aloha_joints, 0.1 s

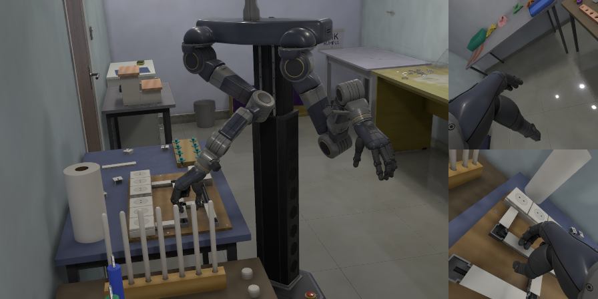R joints -92 55 98 78 -91 -56 65, 444 -11 42, 2 -1 -100, 73 -69 2, 32, tips 15 22 125, 23 70 124, 6 69 124, -10 40 66, -22 39 59. L joints 105 27 -49 120 16 -99 16, 267 538 216, 0 0 -100, -50 -87 0, 96, tips 15 12 123, 21 -106 124, 4 -106 125, -13 -107 122, -28 -104 102. Torso joints 652. Base. Camera 1607 1015 772, -76 -56 -33, -58 81 -6
[1.836, 0.479, -0.858, 2.089, 0.275, -1.730, 0.277, 1.00, 0.015, 0.012, 0.123, 0.021, -0.106, 0.124, 0.004, -0.106, 0.125, -0.013, -0.107, 0.122, -0.028, -0.104, 0.102, -1.597, 0.964, 1.705, 1.364, -1.595, -0.974, 1.134, 0.34, 0.015, 0.022, 0.125, 0.023, 0.070, 0.124, 0.006, 0.069, 0.124, -0.010, 0.040, 0.066, -0.022, 0.039, 0.059, 0.652, 0.000, 0.000, 0.000]

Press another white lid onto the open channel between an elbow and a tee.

[1.829, 0.484, -0.859, 2.085, 0.274, -1.732, 0.283, 1.00, 0.015, 0.012, 0.123, 0.021, -0.106, 0.124, 0.004, -0.106, 0.125, -0.013, -0.107, 0.122, -0.028, -0.104, 0.102, -1.584, 0.943, 1.715, 1.323, -1.583, -0.965, 1.153, 0.36, 0.015, 0.022, 0.125, 0.024, 0.072, 0.125, 0.006, 0.072, 0.125, -0.010, 0.040, 0.066, -0.021, 0.039, 0.059, 0.651, 0.000, 0.000, 0.000]
